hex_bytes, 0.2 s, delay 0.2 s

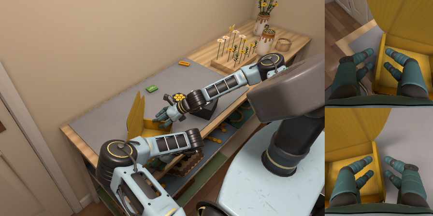R -14 773 734, -71 69 12, 32 16 93, 24, tips 19 -21 131, 19 19 131, -19 21 131, -19 -21 131. L -52 771 521, -71 69 12, 1 -16 99, 24, tips 19 21 131, 19 -19 130, -19 -21 131, -19 20 131. Base. Camera 846, 0 69 73, 100 0 0

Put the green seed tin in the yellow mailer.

8AB9357017097AB9286CB7FE72F8008008D58018008C680380073580393174171A7EF69A74FAE68008008008007F37FB800800800800800800800800800
